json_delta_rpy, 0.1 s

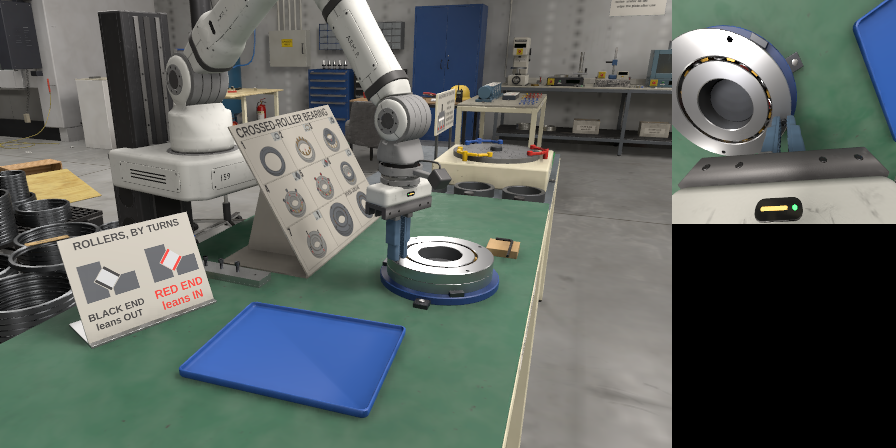R 628 -93 65, -1 0 -100, -26 -97 0, 8. Base. Camera 1012 -834 389, -54 78 -31, 83 56 -1

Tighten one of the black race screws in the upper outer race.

{"arm": {"rotation": {"roll": 0.0, "pitch": 0.0, "yaw": -11.5}, "grip": 0.00}}
